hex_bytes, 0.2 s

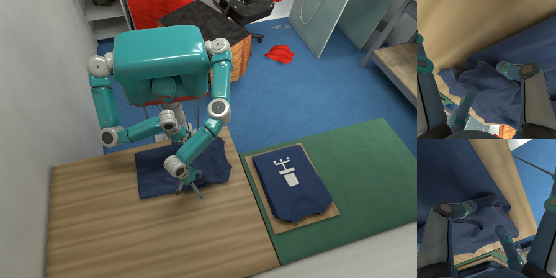R -127 1057 606, 24 97 7, 85 -24 46, 41, tips 0 -27 123, 96 0 108, 0 27 123, -94 0 111. L -68 1067 396, 31 95 8, -86 31 -41, 41, tips 0 28 123, 97 0 108, 0 -27 123, -95 0 110. Base. Camera 1132, 0 86 50, 100 0 0

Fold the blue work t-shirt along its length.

7FB80778C8888207D8ACF80080080080080080080080080080080080080B7E37A37927F87FEAC3800800800800800800800800800800800800800800800
